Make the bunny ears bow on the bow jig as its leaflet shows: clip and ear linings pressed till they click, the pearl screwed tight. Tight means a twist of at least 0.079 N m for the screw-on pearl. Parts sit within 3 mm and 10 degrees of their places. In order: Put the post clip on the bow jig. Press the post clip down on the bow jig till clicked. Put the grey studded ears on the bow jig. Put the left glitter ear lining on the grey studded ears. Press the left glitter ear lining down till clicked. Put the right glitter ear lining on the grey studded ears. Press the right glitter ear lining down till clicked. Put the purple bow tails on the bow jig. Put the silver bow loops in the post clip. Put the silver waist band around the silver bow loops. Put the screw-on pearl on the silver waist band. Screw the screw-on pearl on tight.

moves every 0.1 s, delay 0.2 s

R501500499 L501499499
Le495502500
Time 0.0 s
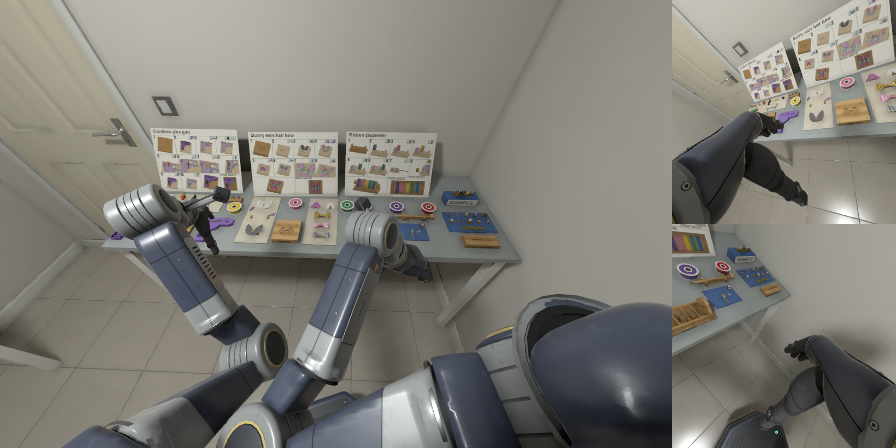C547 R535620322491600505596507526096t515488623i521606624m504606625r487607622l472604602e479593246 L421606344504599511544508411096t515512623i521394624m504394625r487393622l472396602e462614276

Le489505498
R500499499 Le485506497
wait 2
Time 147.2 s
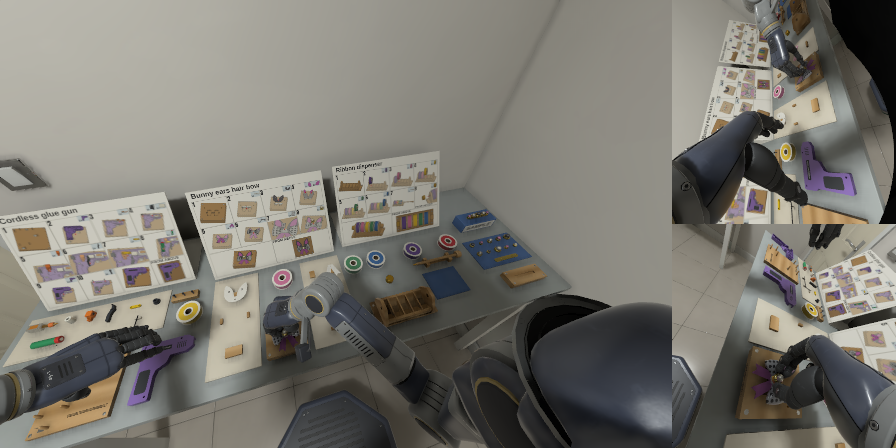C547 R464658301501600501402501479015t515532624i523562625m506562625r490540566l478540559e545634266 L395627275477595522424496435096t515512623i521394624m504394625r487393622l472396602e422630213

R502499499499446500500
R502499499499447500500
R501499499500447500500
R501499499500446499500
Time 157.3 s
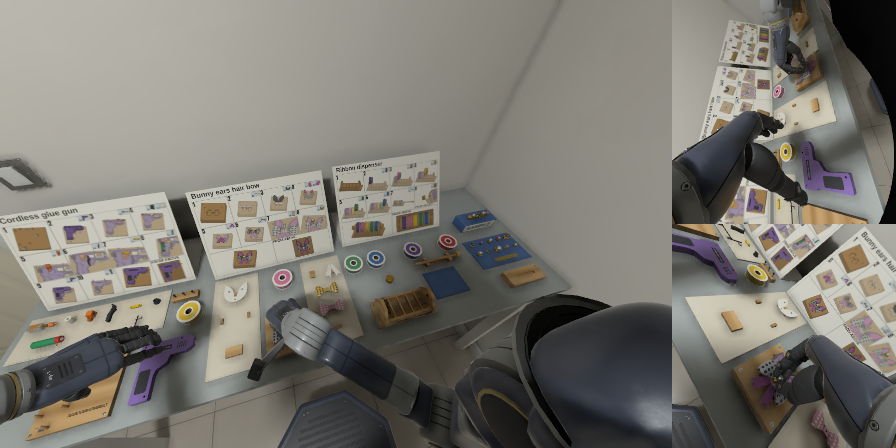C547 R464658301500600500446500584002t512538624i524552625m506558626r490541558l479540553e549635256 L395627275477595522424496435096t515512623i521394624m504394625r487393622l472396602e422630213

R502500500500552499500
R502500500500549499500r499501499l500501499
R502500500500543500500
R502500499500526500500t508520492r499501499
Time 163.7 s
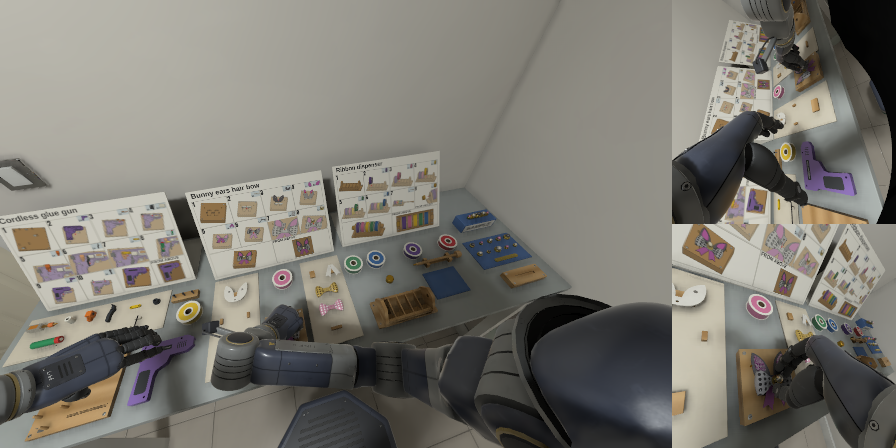C547 R464658301500600500531500595016t514531624i524563626m506562625r490539563l479539558e532631273 L395627275477595522424496435096t515512623i521394624m504394625r487393622l472396602e422630213

R502499499500447501500
R501499499500449501500r500501501
R500499500500452501500
R500499500500453501500
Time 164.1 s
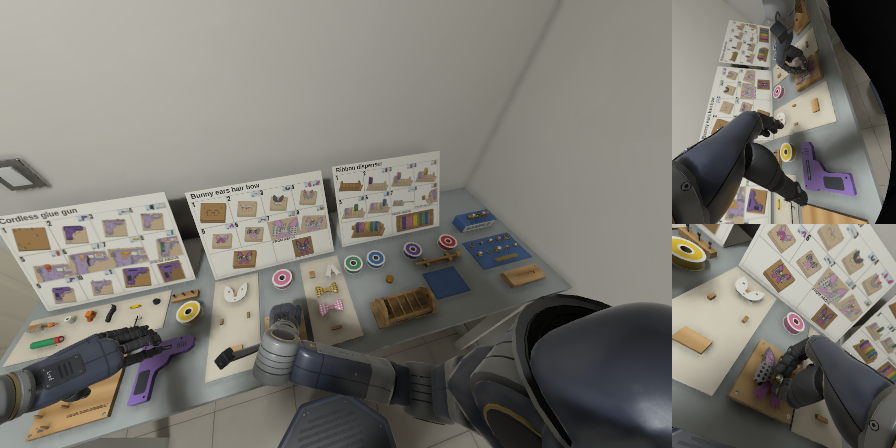C547 R464658301501600499460501592016t515531624i524562625m506562625r490539565l479539559e548635258 L395627275477595522424496435096t515512623i521394624m504394625r487393622l472396602e422630213

R501499500500453501500
R501500500500454501500
R501500501500456501500
R501499500500466501500t500505500i500495500m500495500
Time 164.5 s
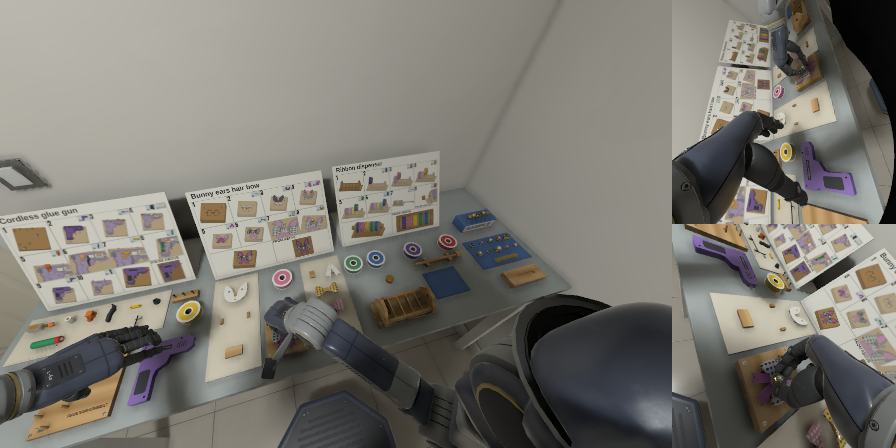C547 R464658301501600500410501543016t515531624i524562625m506562625r490540566l479539560e549635255 L395627275477595522424496435096t515512623i521394624m504394625r487393622l472396602e422630213

R501499499500484501500
R501500499500496500500t500505500i500494500m500495500
Rt500501500i500494500m500495500
Ri500497500m500495500
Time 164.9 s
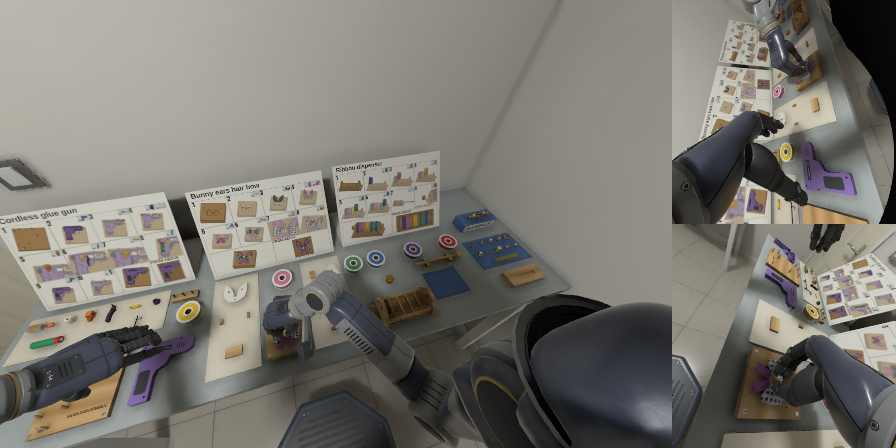C547 R464658302500600500400500506007t515535625i524557626m506558625r490540566l479539560e547635260 L395627275477595522424496435096t515512623i521394624m504394625r487393622l472396602e422630213

R501500499t500502499i499498499m500500499
Rt501510497i498495498m500497498l500500499
Rt502518494i498491496m500493496r500500497l501500497
Rt503522491i497488495m499490495
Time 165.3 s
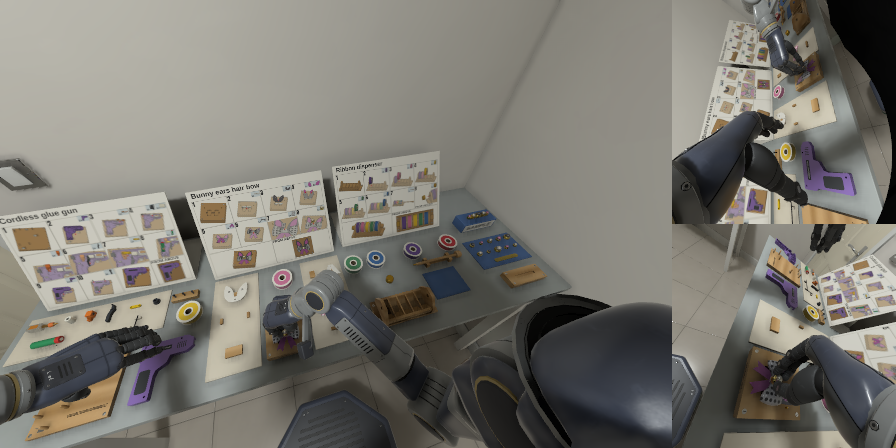C547 R464658302500600500400500506006t515535625i524556626m506556625r490540566l479539560e547635260 L395627275477595522424496435096t515512623i521394624m504394625r487393622l472396602e422630213

Rt502521492m499489495r500500497
R501500499500509500500m499489494r500500497l501500498
R501500499500526500500l500500498
R501500499500539500500r500500497l500500498
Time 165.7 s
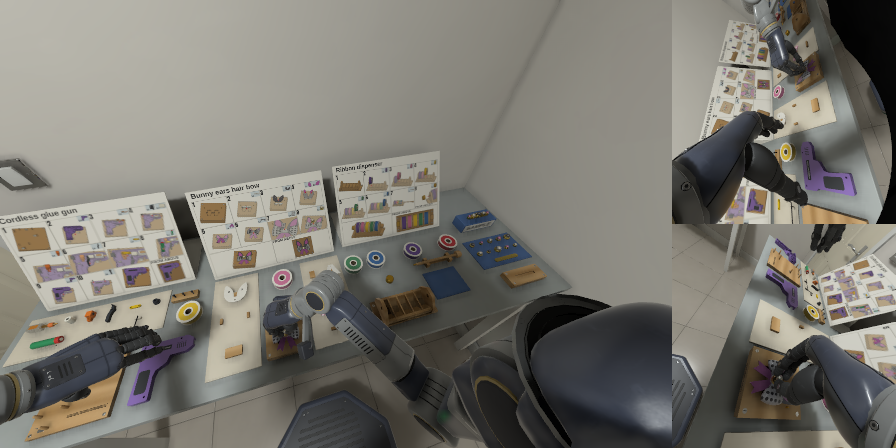C547 R464658301500600500401500511003t514537624i523554625m506556625r491540562l479539556e548635259 L395627275477595522424496435096t515512623i521394624m504394625r487393622l472396602e422630213

R502500500500545500500t505520492i498490496r499500497l500500498
R502500500500547500500
R502500500500548499500t508519493i498492497m499486493r500501498l500501498
R502500501500548499500t507519493i498492497m499488495r500501498
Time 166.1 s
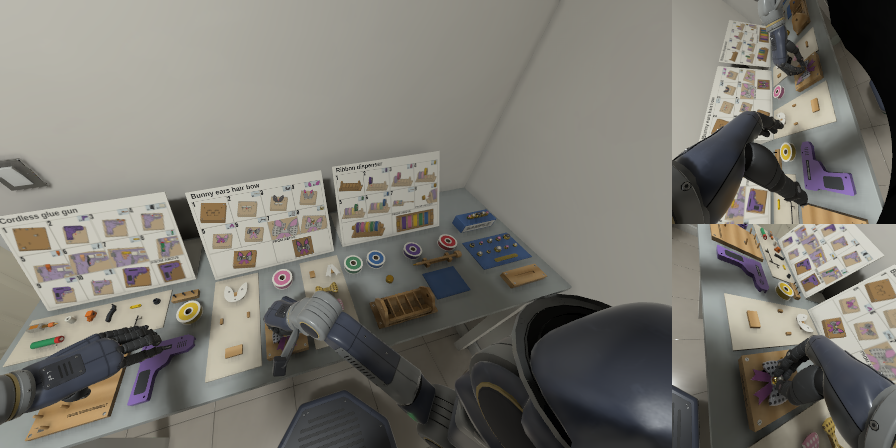C547 R464658301500600500421500561002t510538623i523552625m506558626r490540559l479539554e550635254 L395627275477595522424496435096t515512623i521394624m504394625r487393622l472396602e422630214

R502500501500550500500l500501498
R502500501501552500500t508517494r500501499l500501499
R502500501500551499500t509518493m501488494l500501499
R503500501499547499500r500502499l500501499
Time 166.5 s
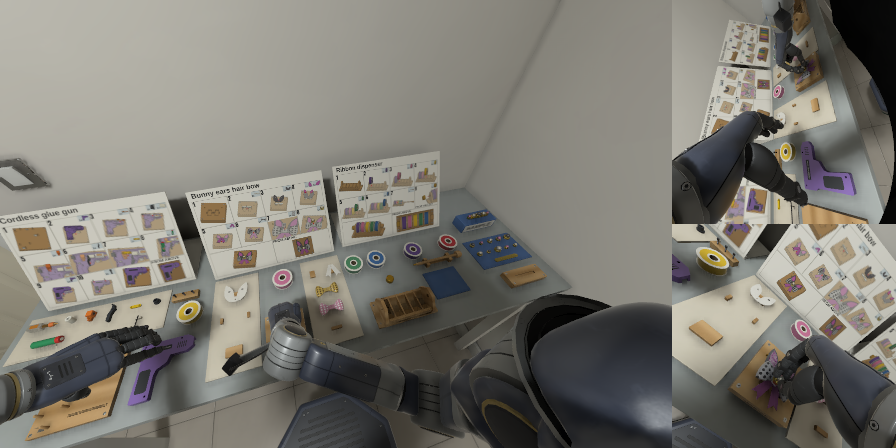C547 R464658301499600501492499600000t508540623i524551624m505558626r490541557l478541552e541634267 L395627275477595522424496435096t515512623i521394624m504394625r487393622l472396602e422630214

R503499500499533499500
R503499499500515499500
R503499499499504500500
hold
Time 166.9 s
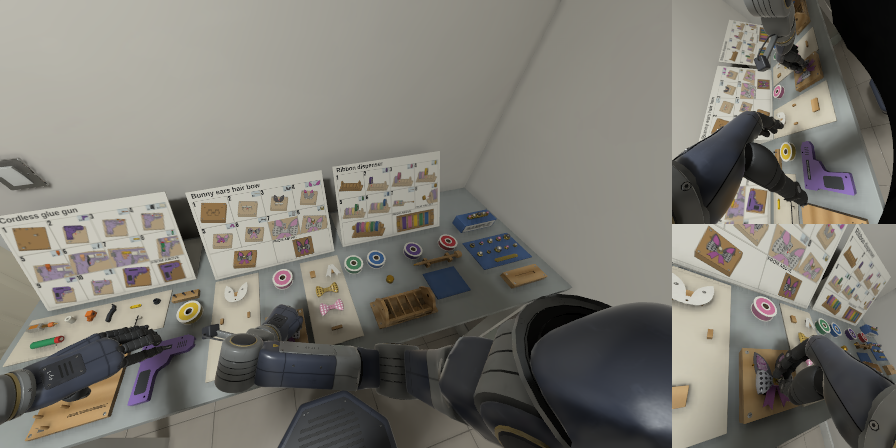C547 R464658301500600501538499592000t507541622i524550624m507559626r490542556l478542551e529630274 L396627275477595522424496435096t515512623i521394624m504394625r487393622l472396602e423630213

Rt512517494r499501500
hold
hold
hold
hold
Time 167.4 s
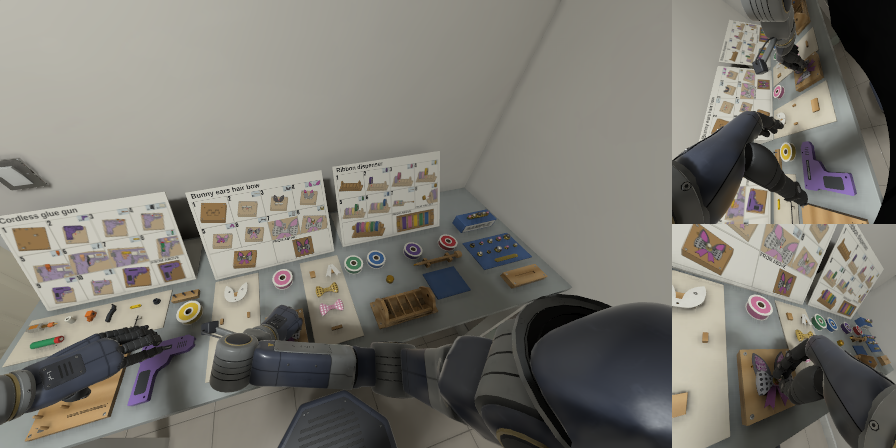C547 R464658301500600501539499592000t507541622i524550624m507559626r490543556l478542551e528630274 L396627275477595522424496435096t515512623i521394624m504394625r487393622l472396602e423630213

hold
hold
Rt513517493m498486493
hold
Rm499485493
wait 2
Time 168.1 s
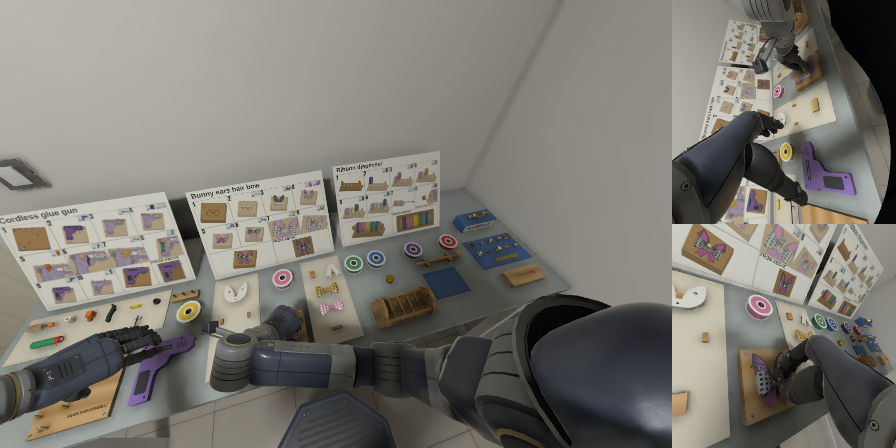C547 R464658301500600501539499592000t508541622i524551625m506559626r490543556l478542551e528630274 L396627275477595522424496435096t515512623i521394624m504394625r487393622l472396602e422630213

R503500500
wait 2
Rt513517494m499486493
Rt508510497i498496498m499491496
Rt501502500i500499500m500498500
Rt500499500i500501500m500501500
Rt500498500i500503500m500503500
Rt501497500i500505500m500505500
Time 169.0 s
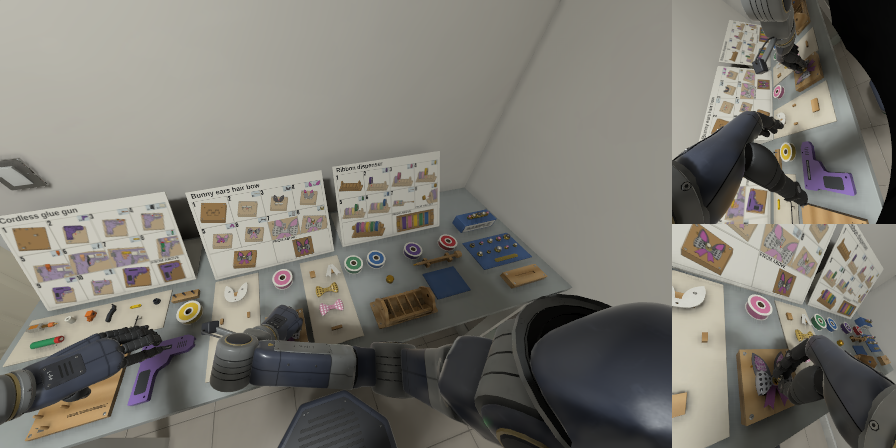C547 R464658301500600501539499592001t508539623i525551625m507559626r490543556l478542551e528630274 L396627275477595522424496435096t515512623i521394624m504394625r487393622l472396602e422630213

Rt502494500i502510501m500507500r500499501l500499501
Rt505489500i501515500m500507499r500500503
Rt505491501i499513500r500499504l500499504
Rt504494501i498506500r501497505l501499503
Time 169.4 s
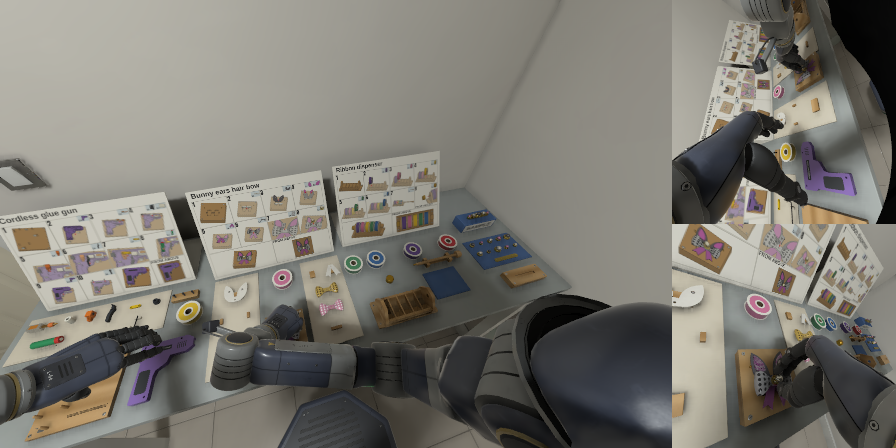C547 R464658301500600500539500592020t511531623i526564625m506567625r490543558l478541552e528630274 L395627275477595522424496435096t515512623i521394624m504394625r487393622l472396602e422630213

Rr500498506l501499506
Rr500500504
Rt501500500m500499500r500501503l500499504
Rr500500502l500500502
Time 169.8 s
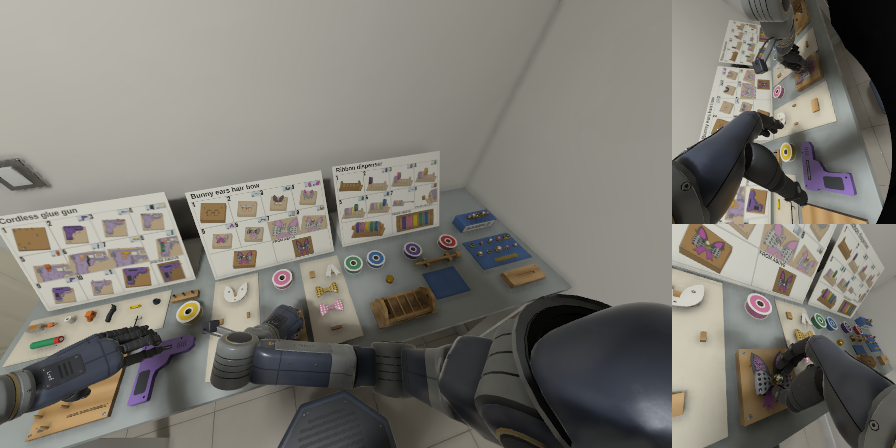C547 R464658301500600500539500592026t514527624i524567625m506568625r490541564l478539558e528630274 L395627275477595522424496435096t515512623i521394624m504394625r487393622l472396602e422630213

hold
Rr500499501
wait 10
R501499500500486500500t500504500i500496500m500495500
R501500500500471500500
R502500499500462500500i500496500
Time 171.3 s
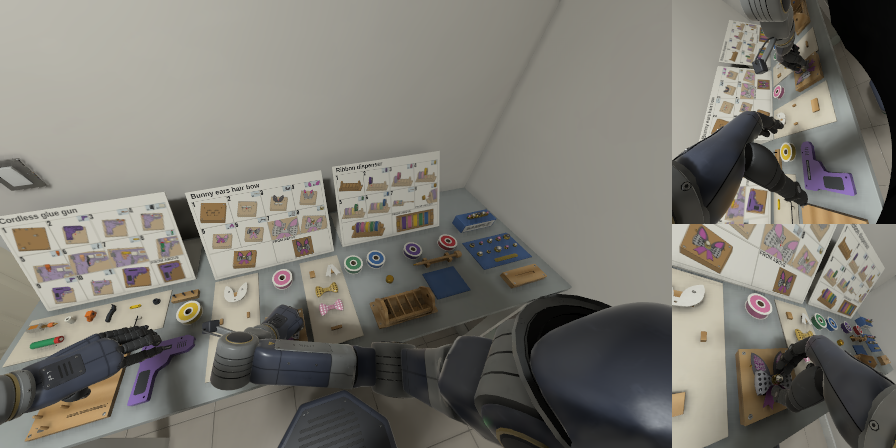C547 R464658301500600500531500595024t515527624i524567625m506566625r490540566l478539559e530631273 L395627275477595522424496435096t515512623i521394624m504394625r487393622l472396602e422630213

R502499499500457500500t501506499m500498499r500500499
R501499499501455501500t500501500m500500501r499500500
R501500499500455501500t501505499i499497499m500497499r500500499
R501500500500455500500t500497500i500501500m500501500r500500501
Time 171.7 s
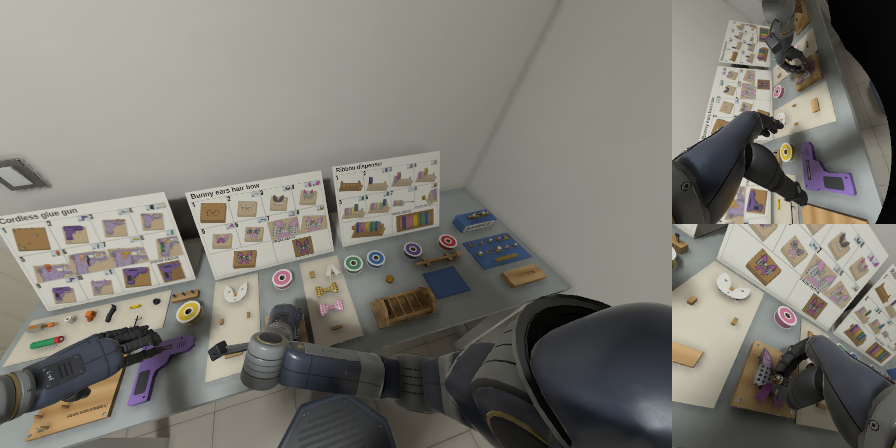C547 R464658301501600500470501595014t515533624i524563625m506562625r490540566l478539559e545635263 L395627275477595522424496435096t515512623i521394624m504394625r487393622l472396602e422630213

R501499500501456501500t500498501i500500501m500501500
R501499500500460501500
R501500500500466501500t500502500i500497500m500497500
R501499501501480501500t500505500i500494499m500495500
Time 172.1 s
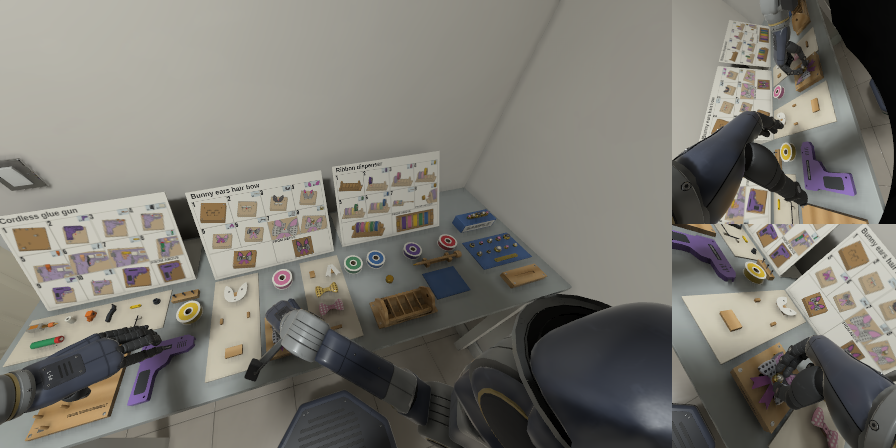C547 R464658301501600500418501558016t515531624i524563626m506562625r490540566l478539559e550635253 L395627275477595522424496435096t515512623i521394624m504394625r487393622l472396602e422630213

Rt500505500i500494500
R501500498500499500500t500504500i500495500m500495500
Rt500499500i500495500m500495500
R501500499i500494500m500495500
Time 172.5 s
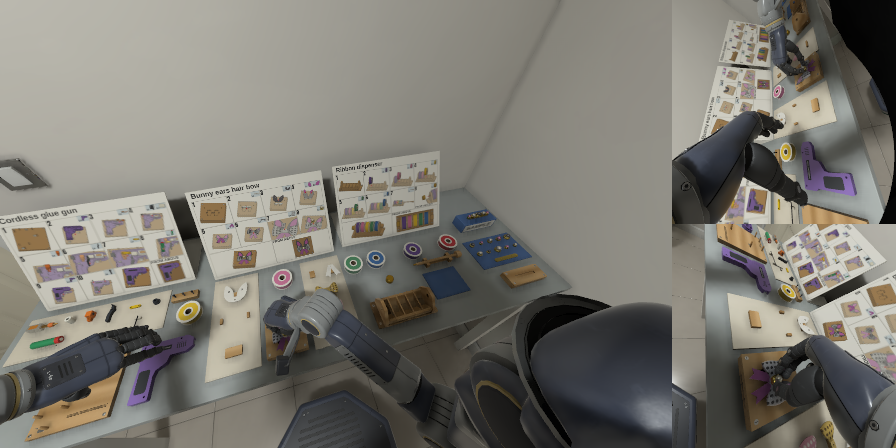C547 R464658302500600501410500543008t515535625i524557626m506558625r490540566l478539559e549635253 L395627275477595522424496435096t515512623i521394624m504394625r487393622l472396602e422630213

Rt501507498i499496498m500497498r500500499
Rt502519494i498492496m499493496r500500497l501500498
Rt503529488i497488493m499488492
Rt503522491i497490495m499489494r500500497l501500497
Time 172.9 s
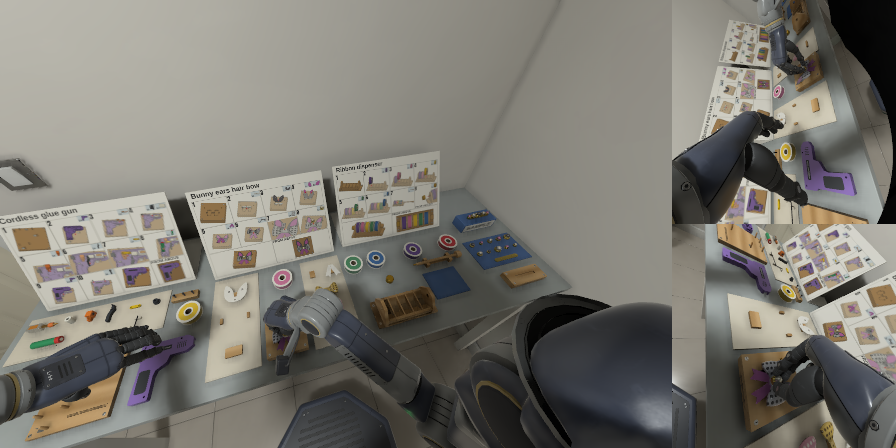C547 R464658302500600501409500542005t515535624i524554626m507556626r490540566l478539559e550635254 L395627275477595522424496435096t515512623i521394624m504394625r487393622l472396602e422630213

R501500499500503500500t502519492i497491496r500500497
R501501499499517500500t503521491i497490496m498487493r500500497l501500498
R501501499499532500500t503519493m499488494r500500497l500500498
R501500499500541500500t504522492m499487493r500500497l500500498
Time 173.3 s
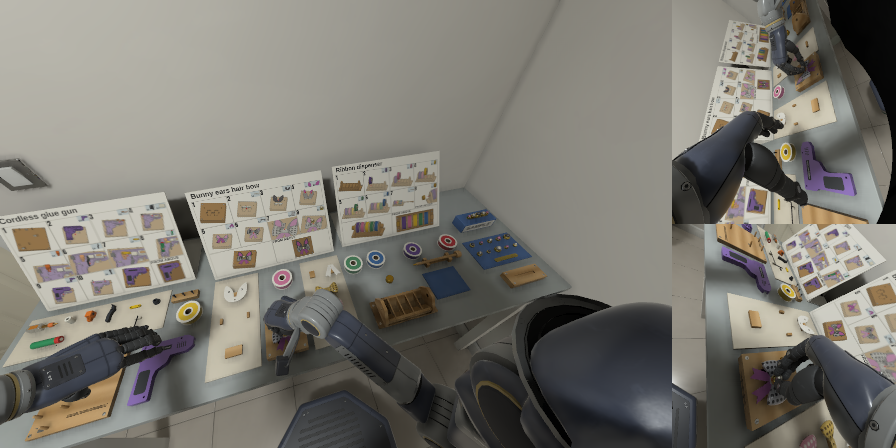C547 R464658302500600501412500547002t514538624i523554625m506557626r490540562l479539556e550635253 L395627275477595522424496435096t515512623i521394624m504394625r487393622l472396602e422630213

R501500500500546500500t506525489i497488495m500484491l500500498
R502501500500546500500t507526488m499483490r500501497l500501498
R502500500500542499500t507525488m498485492l500501498
R502500500500529499500t508527487i496489494m496483491
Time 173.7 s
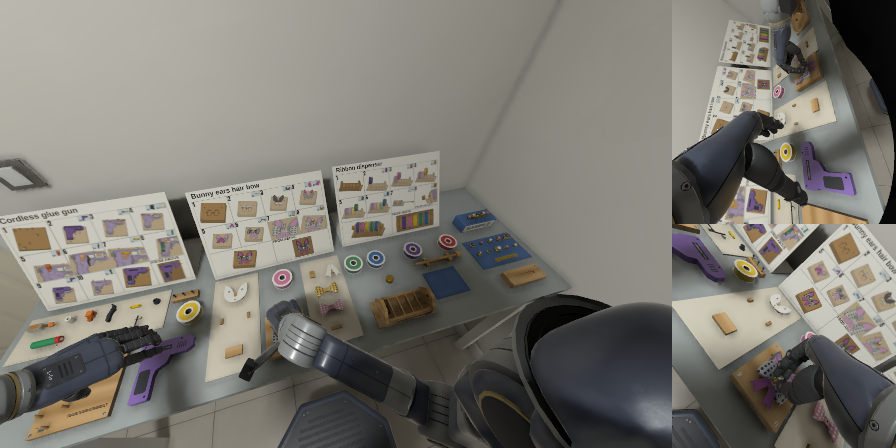C547 R464658301499600500463500593001t510539623i524552625m509559626r490540559l479540553e547635261 L395627275477595522424496435096t515512623i521394624m504394625r487393622l472396602e422630213

Rt510525488i496488494r500501499l500501499
R503500501500503500500t511525489i497487494m501483492l500501499
Rr500501499
hold
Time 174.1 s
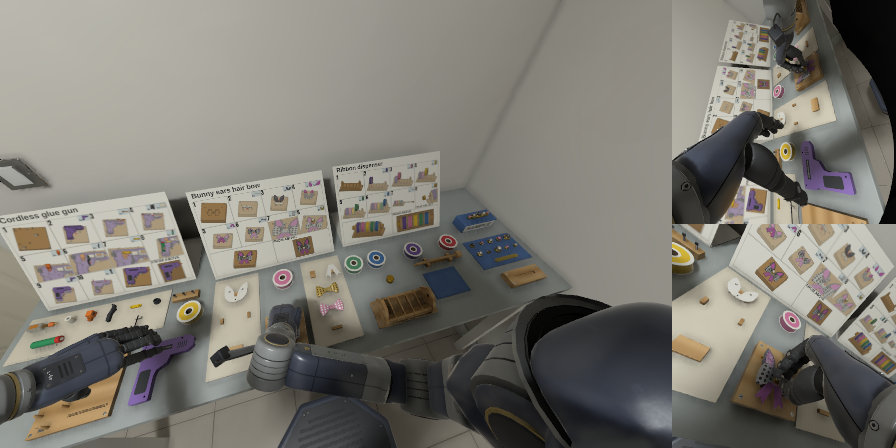C547 R464658301499600501488499599000t507542622i524551624m502555625r490541557l478541551e542634267 L396627275477595522424496435096t515512623i521394624m504394625r487393622l472396602e423630214

Rt508521491i495491496m503493496r499501500
Rt507515494i495495498m503495497r499501501l500500501
R501499503t506501499i497505500m503504500r500500503l501498503
Rt505486502i499512501m502513501r500498508l501497505
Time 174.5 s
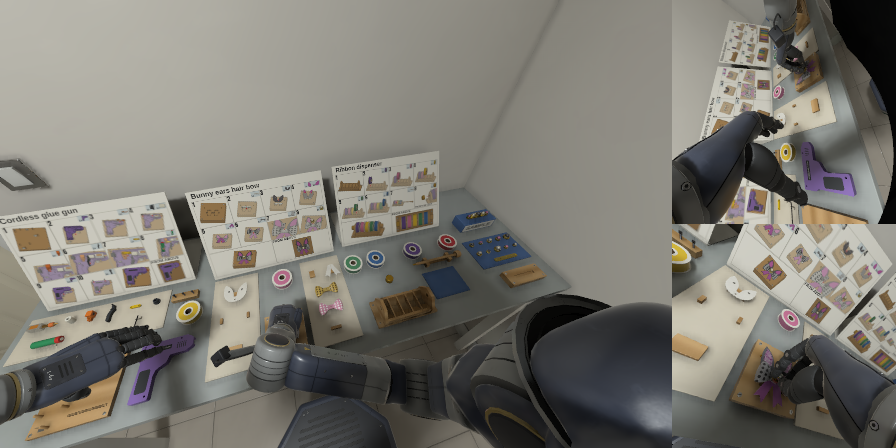C547 R464658301500600500488500599000t510544622i526551625m503551624r490542557l478542551e542634267 L395627275477595522424496435096t515512623i521394624m504394625r487393622l472396602e422630214

Rt504482502i499513500m502515501r500499505l500499504
Rt501482503i499513501m502516502l500500503
Rt500492501i498509500m503510501r500500502l500500502
Ri499503500m501502500r500499503
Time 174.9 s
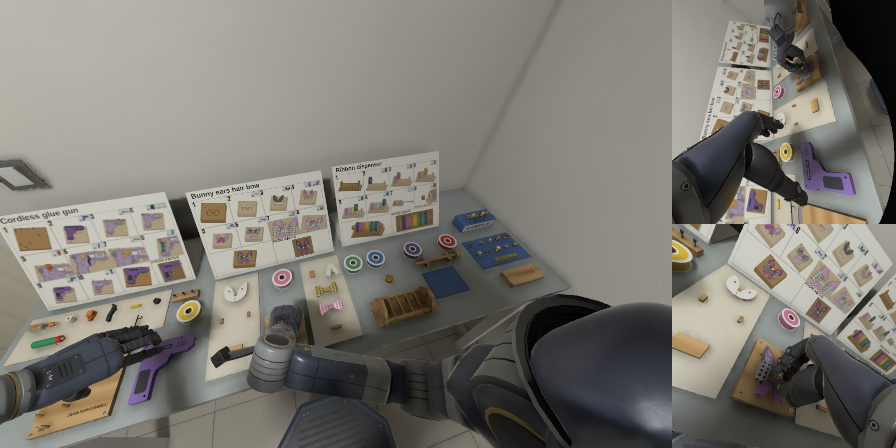C547 R464658301500600500488500599022t515528624i525565625m505566625r490541563l478540556e541634267 L395627275477595522424496435096t515512623i521394624m504394625r487393622l472396602e422630213

Rt500501500i499499500r500500502l500500502
R501495498m500498500r500500502l501500502
R502490499t500498500i500501500m500501500r500500501
R505480500500498500500t500489500i500511500m500510500
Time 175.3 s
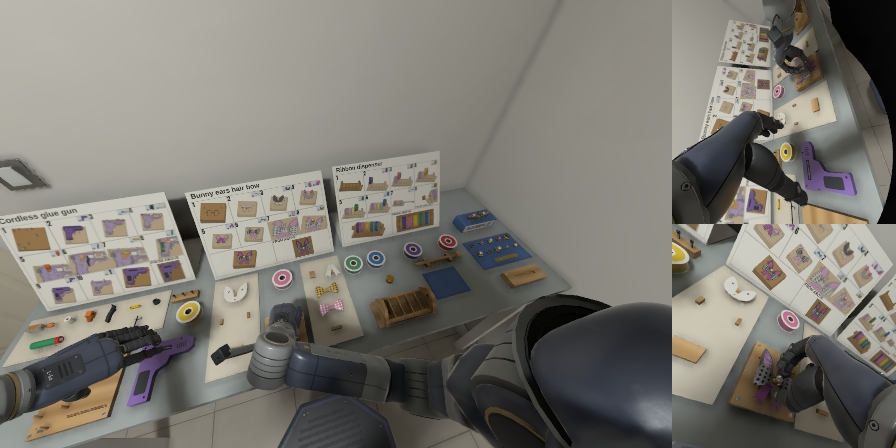C547 R464658301500600500488500599027t515526624i524568625m506568625r490540565l478539558e541634267 L395627275477595522424496435096t515512623i521394624m504394625r487393622l472396602e422630213

R511471500501495501500t500481500i500519500m500519500
R525470500504489503500t500481500i500519500m500519500
R540474499507483505500
R549477498509479506500e548496421
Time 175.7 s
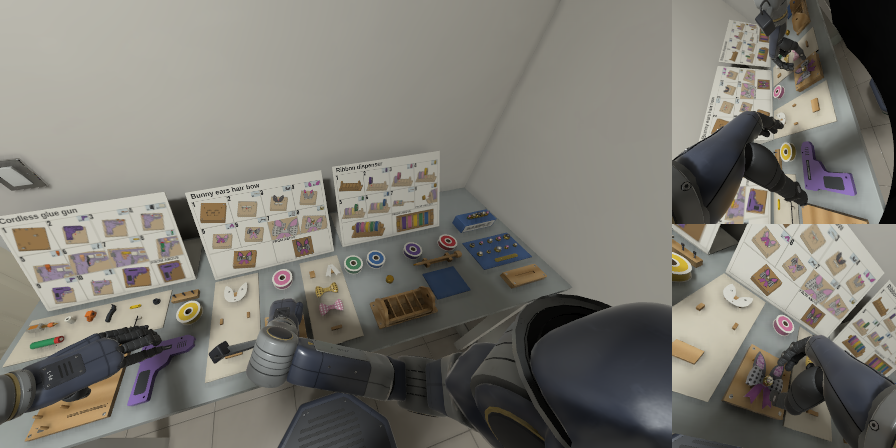C547 R470647301498600503479497598060t515510625i524585626m506585625r490540566l479539559e545635263 L396627275477595522424496435096t515512623i521394624m504394625r487393622l472396602e422630213

R552481499510478505500m500501500e550483418
R552486501511478503500e549470425
R548489502511480503500e543464437
R544491501511482503500
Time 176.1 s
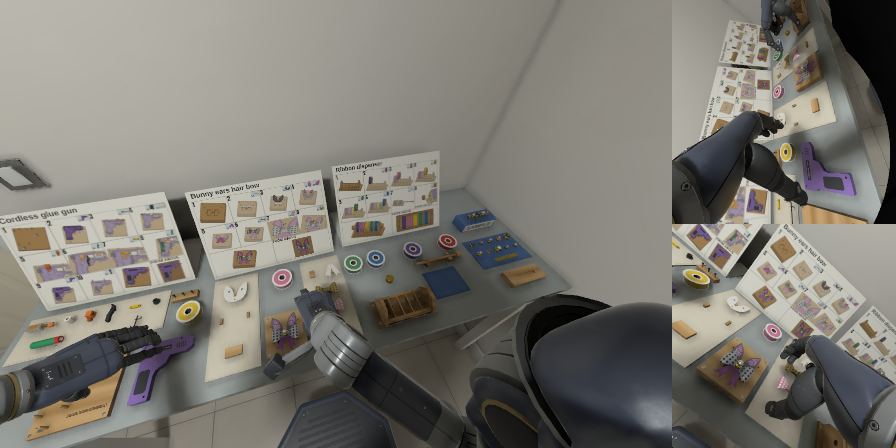C547 R490638302488598514450482585070t515504624i524589625m506589625r490540566l479539559e565628230 L395627275477595522424496435096t515512623i521394624m504394625r487393622l472396602e422630214

R535492501509486502500
R525494501507491501500
R515497501504495500500
hold
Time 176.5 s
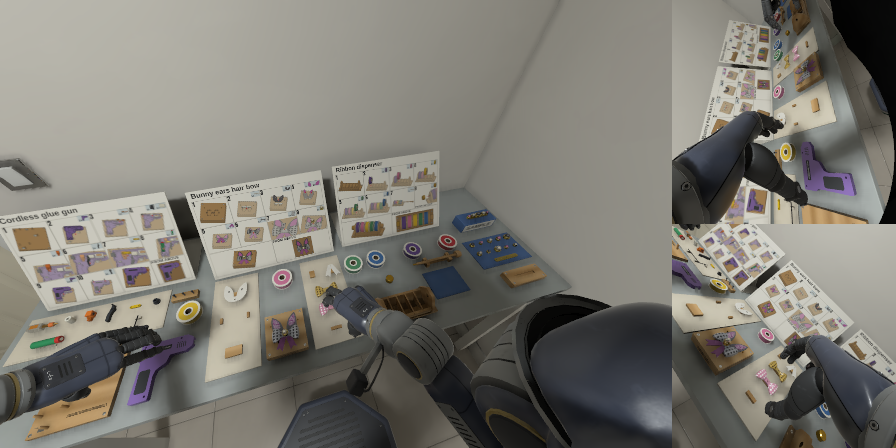C547 R505634303481595524434470569070t515504624i524589625m506589625r490540566l479539559e579614215 L395627275477595522424496435096t515512623i521394624m504394625r487393622l472396602e421630214

R501500500500499500500
hold
R501501499
hold
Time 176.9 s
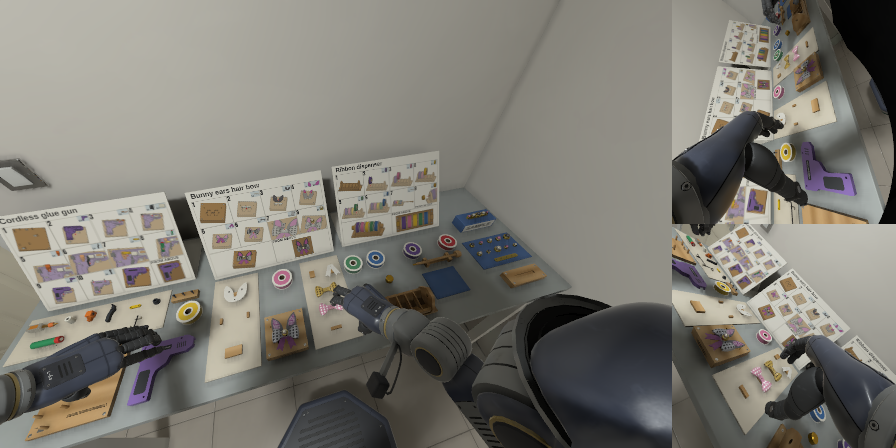C547 R507634303480595524433469567070t515504624i524589625m506589625r490540566l479539559e581613215 L395627275477595522424496435096t515512623i521394624m504394625r487393622l472396602e422630213

hold
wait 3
R500500500
hold
hold
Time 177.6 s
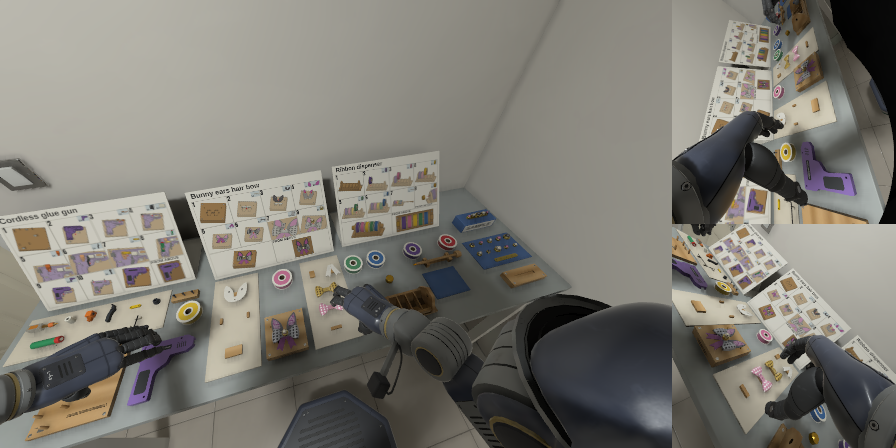C547 R507634303480595524433469567070t515504624i524589625m506589625r490540566l479539559e581613215 L395627275477595522424496435096t515512623i521394624m504394625r487393622l472396602e422630213

R499500499
R494502499499504502500
R488506500497508504500
R478511501494514506500e479512499
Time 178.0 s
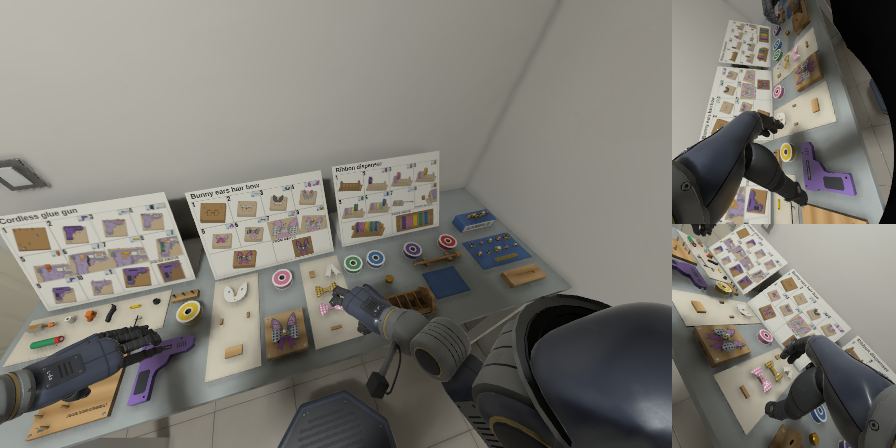C547 R505635303480595524435469569070t515504624i524589625m506589625r490540566l479539559e580613214 L395627275477595522424496435096t515512623i521394624m504394625r487393622l472396602e422630213

R468514501493520508500e472516502
R462517501493523508500e470519508
R460519501493524507500e468521515
R459522502492524508500
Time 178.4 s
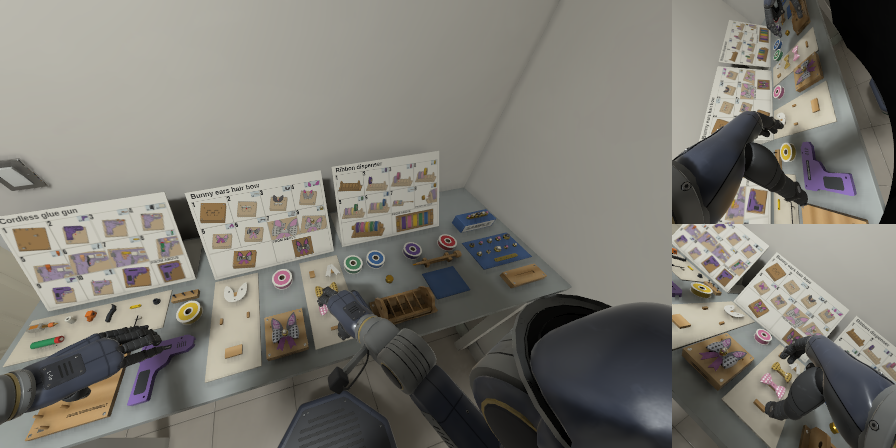C547 R493641303476595520459471587070t515504624i524589625m506589625r490540566l479539559e568620216 L395627275477595522424496435096t515512623i521394624m504394625r487393622l472396602e422630214

R460526504491522509500
R468527504492517507500
R481523503495509504500
R491518502
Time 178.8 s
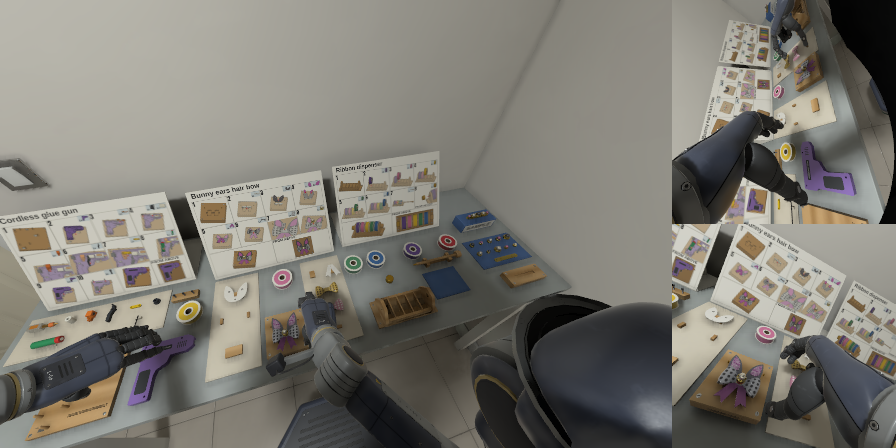C547 R475654305472594517493480598070t515504624i524589625m506589625r490540566l479539559e556629227 L395627275477595522424496435096t515512623i521394624m504394625r487393622l472396602e422630213

R496512501
R499506500
hold
R501501499
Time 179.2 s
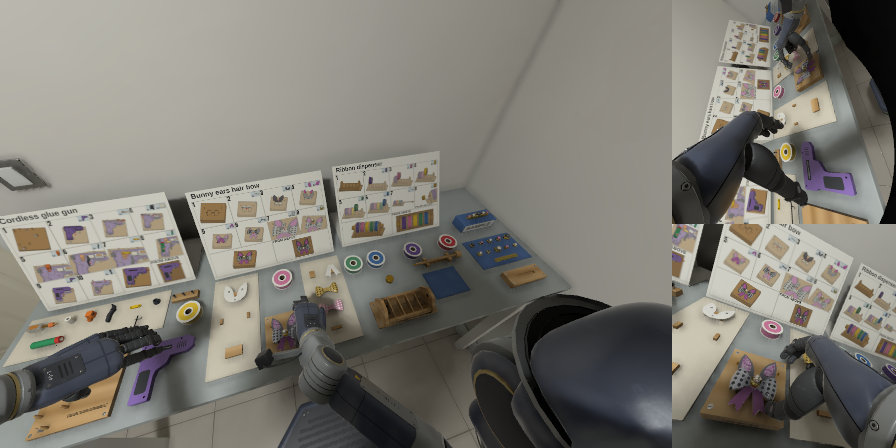C547 R473659306471594516494481598070t515504624i524589625m506589625r490540566l479539559e555630229 L395627275477595522424496435096t515512623i521394624m504394625r487393622l472396602e422630213

hold
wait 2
R501500501
R501500503
R501500503
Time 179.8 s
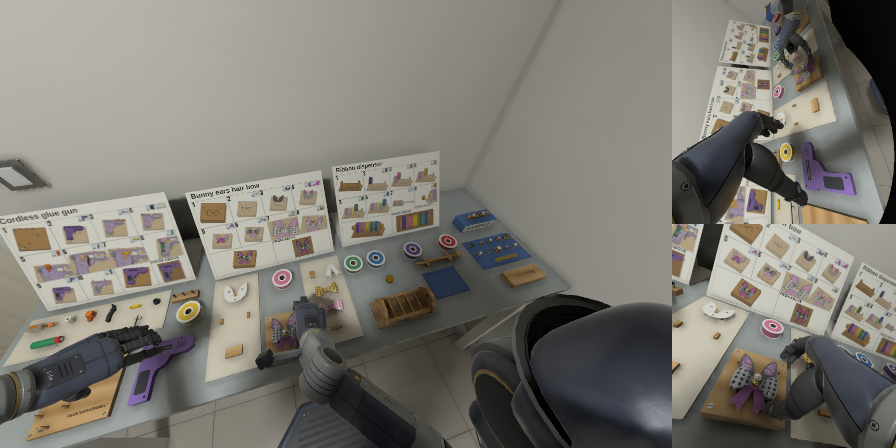C547 R473659306471594516494481598070t515504624i524589625m506589625r490540566l479539559e555630229 L395627275477595522424496435096t515512623i521394624m504394625r487393622l472396602e422630213

R501500502
R502500502
R502500502
hold
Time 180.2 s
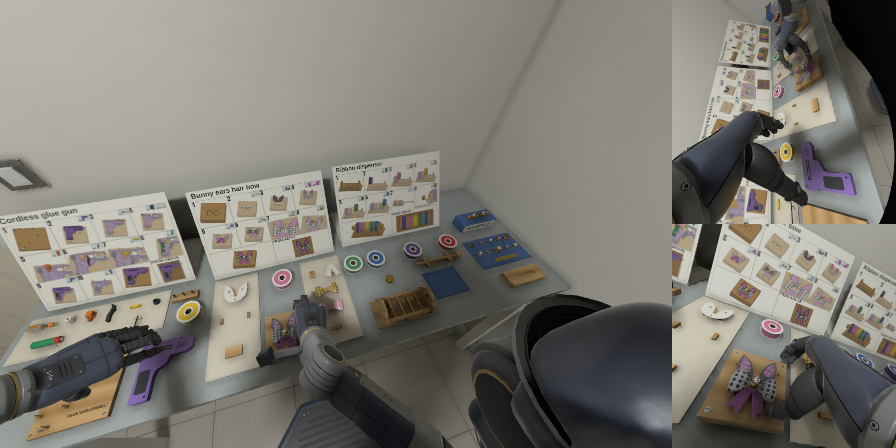C547 R473659307471594516494481598071t515504624i524589625m506589625r490540566l479539559e555630230 L395627275477595522424496435096t515512623i521394624m504394625r487393622l472396602e422630213

R502500502t500501500
Rt500502500
hold
R501499500t499503500
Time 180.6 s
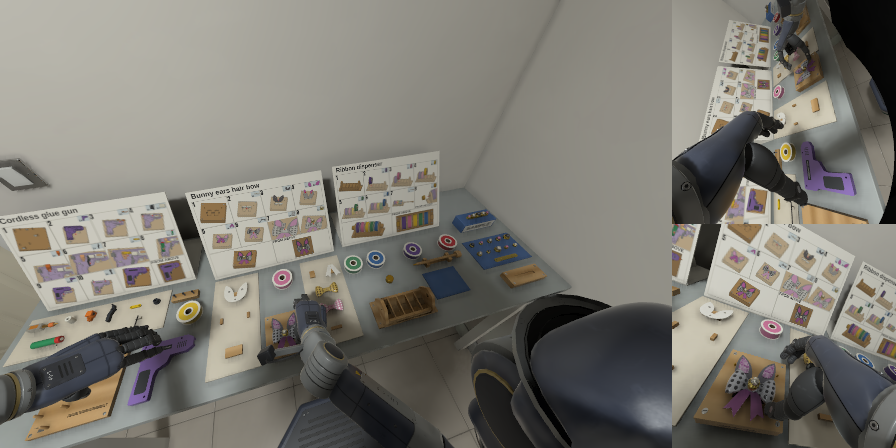C547 R473659308471594516494481598072t516503624i524589625m506589625r490540566l479539559e554630230 L395627275477595522424496435096t515512623i521394624m504394625r487393622l472396602e422630214

hold
Rt499504500
hold
R501500501
R500500502t499504500
hold
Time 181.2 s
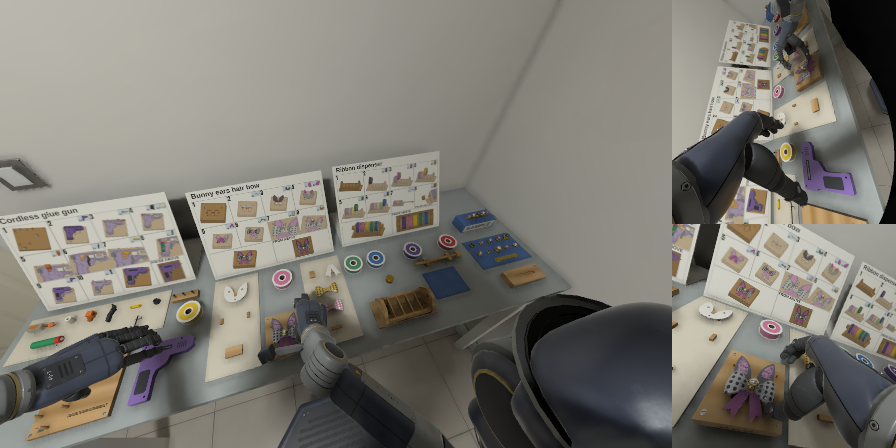C547 R473659308471594516494481598071t515503624i524589625m506589625r490540566l479539559e554630230 L395627275477595522424496435096t515512623i521394624m504394625r487393622l472396602e422630214

R501500502
R501500502
Rt499506501
hold
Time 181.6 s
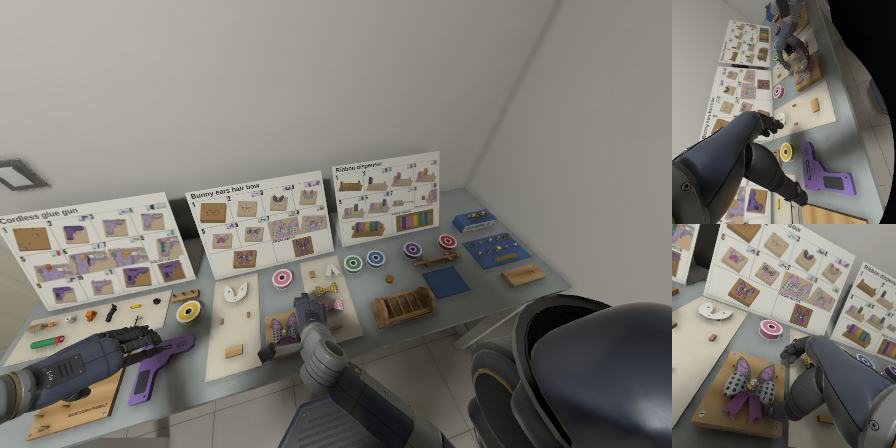C547 R473659309471594516494482598072t515502624i524589625m506589625r490540566l479539559e554631231 L395627275477595522424496435096t515512623i521394624m504394625r487393622l472396602e422630214

Rt500507501
hold
Rt500507500
R501500499t500508500
R500499497
R498499495
R497499495
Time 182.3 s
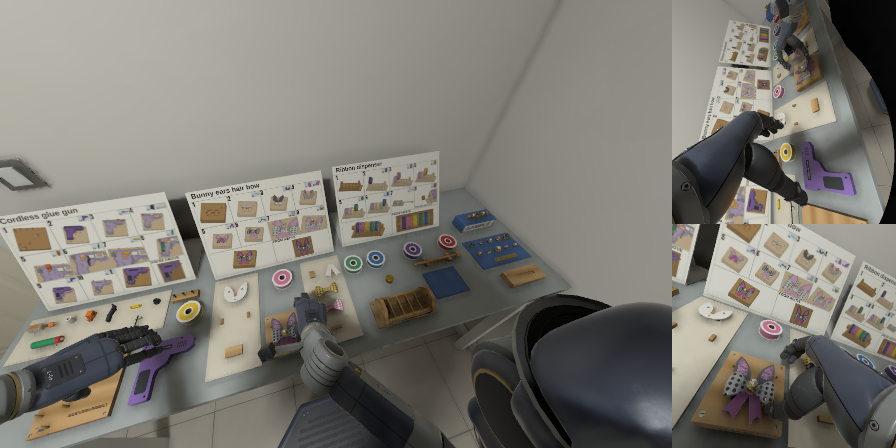C547 R473659308471594516494482598070t515504624i524589625m506589625r490540566l479539559e554631231 L395627275477595522424496435096t515512623i521394624m504394625r487393622l472396602e422630214

R497500497
R498500500t502502501
Rt503501501
Rt504501501
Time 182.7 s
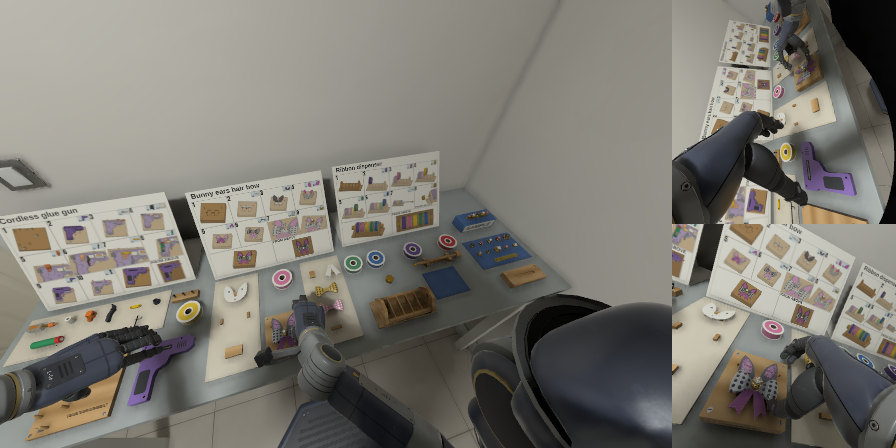C547 R472659307471594516494481598067t512508624i524589625m506589625r490540566l479539559e554631231 L395627275477595522424496435096t515512623i521394624m504394625r487393622l472396602e422630214

Rt504501500
Rt505500500
hold
R503500498t505500500
R505500496t505499500
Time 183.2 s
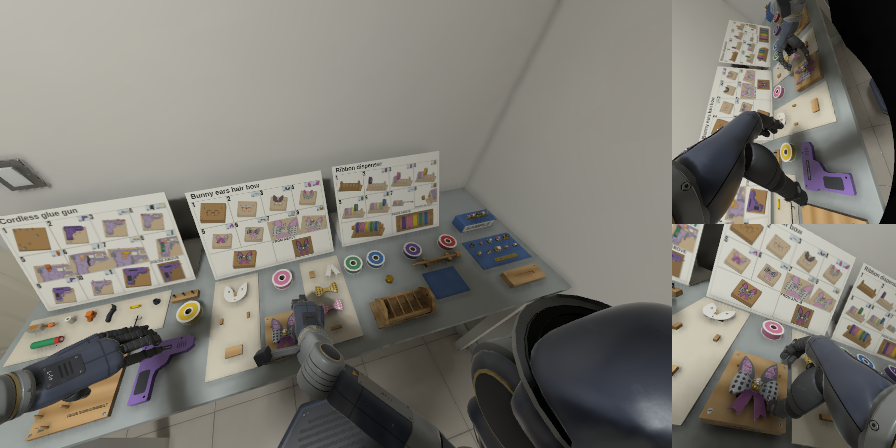C547 R472659307471594516494481598068t513507625i524589625m506589625r490540566l479539559e554631232 L395627275477595522424496435096t515512623i521394624m504394625r487393622l472396602e422630214

R505501496
R504501497t498498500
hold
R502500500
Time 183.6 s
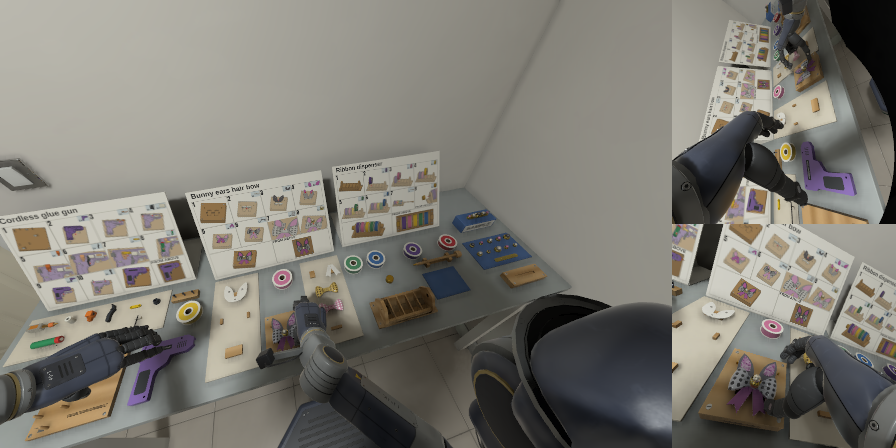C547 R473659306471594516494481598069t518506625i524589625m506589625r490540566l479539559e555630228 L395627275477595522424496435096t515512623i521394624m504394625r487393622l472396602e422630213

hold
Rt499500500
hold
hold
